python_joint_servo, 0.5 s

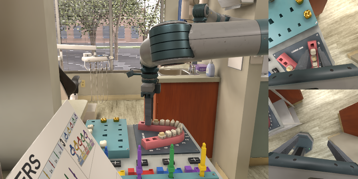R joints 100 47 -83 125 -76 98 -101, 477 -213 228, 0 0 -100, 0 -100 0, 128. L joints 87 42 -101 106 84 -78 78, 581 219 17, 0 -1 -100, 23 -97 0, 40. Torso joints 747. Base. Camera 246 1055 374, 42 -87 -24, -90 -44 0
right.servo_j([1.751, 0.829, -1.442, 2.183, -1.320, 1.712, -1.761])
right.gripper.move(0.128)
left.servo_j([1.522, 0.739, -1.761, 1.855, 1.474, -1.362, 1.359])
left.gripper.move(0.040)
torso.move(0.747)
base.move(0.000, 0.000, 0.000)

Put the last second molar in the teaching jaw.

left.servo_j([1.570, 0.760, -1.733, 1.837, 1.530, -1.410, 1.175])
